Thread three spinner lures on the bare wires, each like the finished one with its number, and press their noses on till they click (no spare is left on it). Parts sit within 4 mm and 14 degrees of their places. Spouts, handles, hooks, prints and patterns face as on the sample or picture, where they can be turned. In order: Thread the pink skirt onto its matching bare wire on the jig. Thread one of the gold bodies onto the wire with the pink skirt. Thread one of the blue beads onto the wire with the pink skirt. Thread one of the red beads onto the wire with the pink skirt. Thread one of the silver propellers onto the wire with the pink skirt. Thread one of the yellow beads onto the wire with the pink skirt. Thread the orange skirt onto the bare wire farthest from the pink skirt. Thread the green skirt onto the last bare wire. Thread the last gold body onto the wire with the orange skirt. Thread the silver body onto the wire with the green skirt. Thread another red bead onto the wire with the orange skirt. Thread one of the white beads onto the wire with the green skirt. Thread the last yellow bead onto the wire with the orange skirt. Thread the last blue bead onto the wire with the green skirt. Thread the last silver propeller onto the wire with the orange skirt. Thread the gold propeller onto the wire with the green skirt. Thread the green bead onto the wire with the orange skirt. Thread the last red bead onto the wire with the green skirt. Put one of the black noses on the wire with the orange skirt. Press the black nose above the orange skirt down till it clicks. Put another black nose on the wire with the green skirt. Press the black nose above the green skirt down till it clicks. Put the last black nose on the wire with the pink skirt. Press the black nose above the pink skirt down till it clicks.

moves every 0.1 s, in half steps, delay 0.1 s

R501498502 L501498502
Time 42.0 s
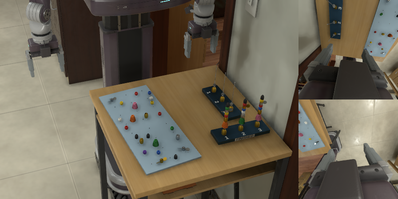C537 R409730596500600500406500465094e424613627 L547727623500600499406500466094e543609657

L492504502
L479512497
R502498504 L456526493500496500500
L431540488500492500500
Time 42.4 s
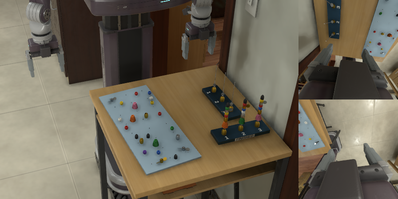C537 R409730596500600500406500465094e424613627 L544729623500600500406500465094e541610656

L416550484500488500500
L409554483498486501500
L408556482498484501500
L408556482498484501460
